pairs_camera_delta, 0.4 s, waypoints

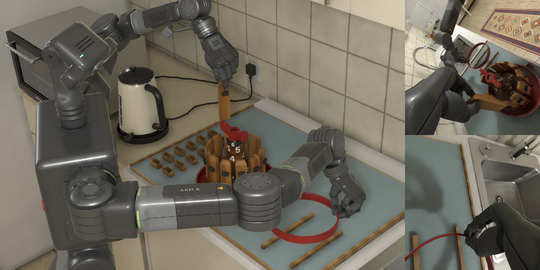R 342 192 1687, -24 81 53, 97 22 10, 0, tips 15 40 124, 23 50 125, 6 52 124, -10 43 56, -22 42 51. L 56 -139 1837, 22 78 59, -44 -45 77, 0, tips 15 -37 124, 16 -59 125, 7 -45 63, -10 -42 56, -22 -42 51. Base. Camera 1186, -7 -84 -53

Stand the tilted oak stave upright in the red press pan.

R: position x=+0 y=-1 z=-1 rotation rx=+0.0 ry=-0.2 rz=+0.4 thumb thumb_x=+8 thumb_y=+40 thumb_z=-25 index index_x=-5 index_y=-19 index_z=-9 middle middle_x=-2 middle_y=-20 middle_z=-14 ring ring_x=+0 ring_y=+0 ring_z=+0 little little_x=+1 little_y=+0 little_z=+0 | L: position x=+36 y=+9 z=-26 rotation rx=-1.8 ry=-22.4 rz=-14.3 grip=+1 thumb thumb_x=+1 thumb_y=-14 thumb_z=-5 index index_x=+2 index_y=+13 index_z=-4 middle middle_x=+0 middle_y=+0 middle_z=+0 ring ring_x=-1 ring_y=+1 ring_z=+1 little little_x=+1 little_y=+1 little_z=+1
